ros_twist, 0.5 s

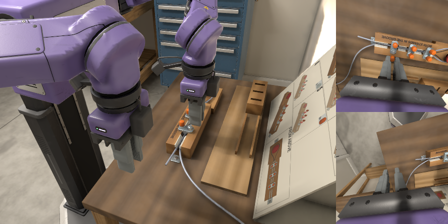R 421 -279 143, 0 0 -100, 0 100 0, 18. L 468 -61 86, 0 0 -100, -4 100 0, 12. Base. Camera 623 -520 472, -36 71 -60, 91 42 -5

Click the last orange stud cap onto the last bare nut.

right_twist: {linear: {x: 0.000, y: 0.000, z: 0.000}, angular: {x: 0.00, y: 0.00, z: 0.00}}
right_gripper: {position: 0.018}
left_twist: {linear: {x: -0.021, y: 0.000, z: -0.017}, angular: {x: 0.00, y: 0.00, z: 0.00}}
left_gripper: {position: 0.000}
cmd_vel: {linear: {x: 0.000, y: 0.000}, angular: {z: 0.000}}
